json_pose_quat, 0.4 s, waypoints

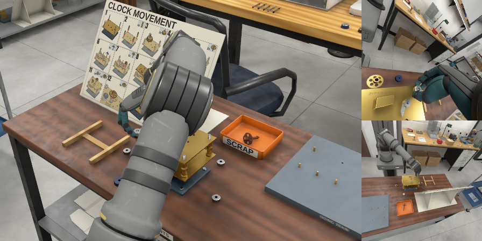R 412 288 119, 1 -1 -100, -70 71 -1, 11, tips 13 27 105, 21 49 105, 5 51 105. Base. Camera -143 -296 702, 63 52 -57, 63 -78 -1
{"arm": {"position": [0.412, 0.288, 0.119], "rotation": [0.004, -0.380, 0.925, -0.006], "gripper": 0.011, "thumb": [0.013, 0.027, 0.105], "index": [0.021, 0.049, 0.105], "middle": [0.005, 0.051, 0.105]}, "base": [0.000, 0.000, 0.000]}

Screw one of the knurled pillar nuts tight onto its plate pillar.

{"arm": {"position": [0.411, 0.288, 0.119], "rotation": [0.001, 0.107, 0.994, -0.004], "gripper": 0.000, "thumb": [0.014, 0.041, 0.100], "index": [0.019, 0.044, 0.103], "middle": [0.005, 0.045, 0.102]}}
